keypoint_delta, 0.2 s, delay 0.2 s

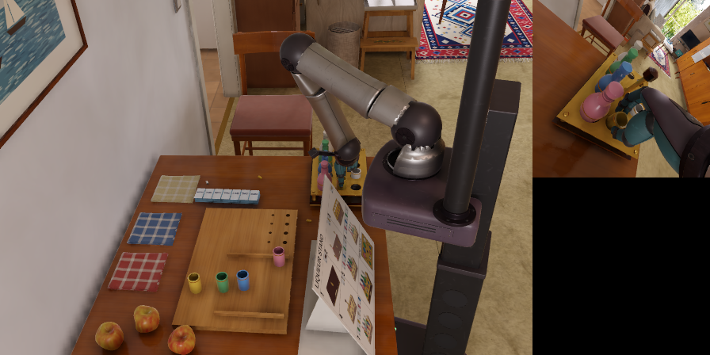R 176 1119 1428, 1 100 0, 11 0 99, 26, tips 16 26 124, 24 67 125, 6 68 125, -11 43 56, -22 42 51. Base. Camera 1200, -4 61 79, 100 7 0

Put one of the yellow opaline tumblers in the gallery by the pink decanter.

R500510500502500515498500485t501510498i499496499m500494498r500500500l500500500 B500500500
